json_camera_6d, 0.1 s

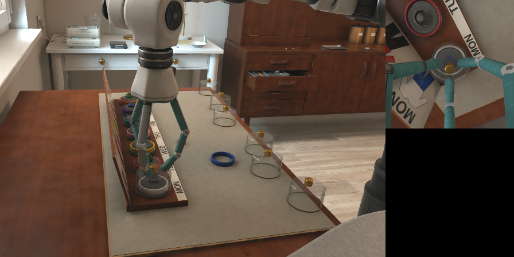R -77 75 725, -6 92 40, 70 32 -64, 30, tips 0 -21 199, 19 10 199, -18 10 199. Base. Camera 438, 6 -92 -40
{"arm": {"position": [-0.077, 0.075, 0.725], "rotation": [0.716, -0.237, 0.656, 0.695, 0.324, -0.642], "gripper": 0.030, "thumb": [0.000, -0.021, 0.199], "index": [0.019, 0.010, 0.199], "middle": [-0.018, 0.010, 0.199]}, "base": [0.000, 0.000, 0.000]}

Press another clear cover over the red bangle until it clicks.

{"arm": {"position": [-0.074, 0.070, 0.723], "rotation": [0.716, -0.237, 0.656, 0.695, 0.323, -0.642], "gripper": 0.031, "thumb": [0.000, -0.022, 0.199], "index": [0.019, 0.011, 0.199], "middle": [-0.019, 0.011, 0.199]}, "base": [0.000, 0.000, 0.000]}
